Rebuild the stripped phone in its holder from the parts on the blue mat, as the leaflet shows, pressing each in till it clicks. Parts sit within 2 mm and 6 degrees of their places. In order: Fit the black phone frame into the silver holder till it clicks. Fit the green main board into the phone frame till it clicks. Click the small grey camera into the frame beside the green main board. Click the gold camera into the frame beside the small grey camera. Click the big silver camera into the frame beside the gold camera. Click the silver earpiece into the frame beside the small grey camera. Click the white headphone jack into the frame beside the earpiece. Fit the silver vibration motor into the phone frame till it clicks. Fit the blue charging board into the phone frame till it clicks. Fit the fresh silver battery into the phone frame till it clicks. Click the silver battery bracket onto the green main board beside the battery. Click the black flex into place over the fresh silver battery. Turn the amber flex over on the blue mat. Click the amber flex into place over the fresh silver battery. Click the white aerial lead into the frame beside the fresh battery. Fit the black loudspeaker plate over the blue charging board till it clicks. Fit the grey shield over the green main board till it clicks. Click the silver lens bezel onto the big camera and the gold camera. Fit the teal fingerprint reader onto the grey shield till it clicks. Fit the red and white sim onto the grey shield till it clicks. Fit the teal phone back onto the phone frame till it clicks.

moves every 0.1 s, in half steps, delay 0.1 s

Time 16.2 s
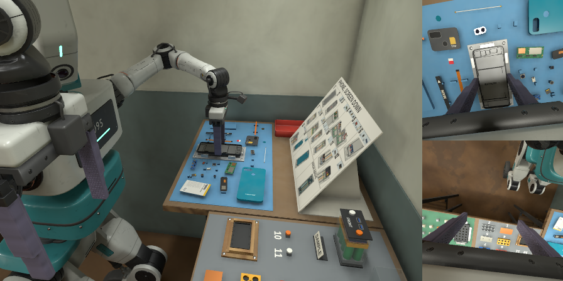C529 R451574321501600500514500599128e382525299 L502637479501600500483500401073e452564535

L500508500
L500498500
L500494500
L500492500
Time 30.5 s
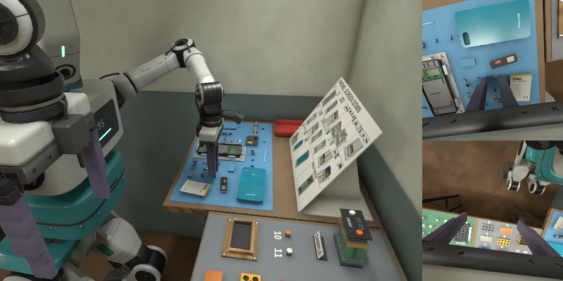C529 R452574321500600500514500599128e382525299 L496636441500600500479500402028e473556511

L500520500500502500500e502502501
L500520500e503508502
L500514500e502504501
hold
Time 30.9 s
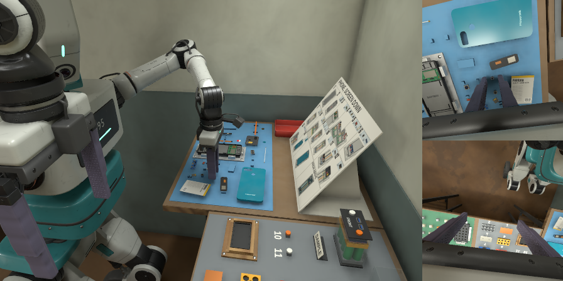C529 R452574321500600500514500599128e382525299 L496640441500600500478500402028e474557511

L500502500
L500500500500500500480
hold
hold
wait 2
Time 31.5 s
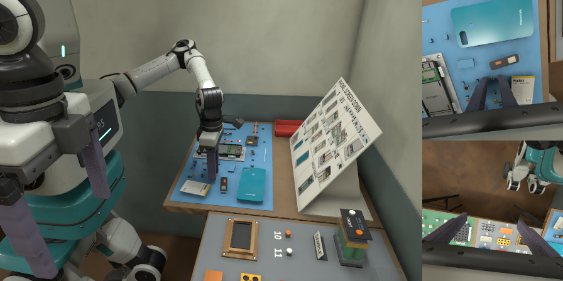C529 R452574321500600500514500599128e382525299 L496640441500600500478500402020e474557511

hold
hold
L500492500
L502482504
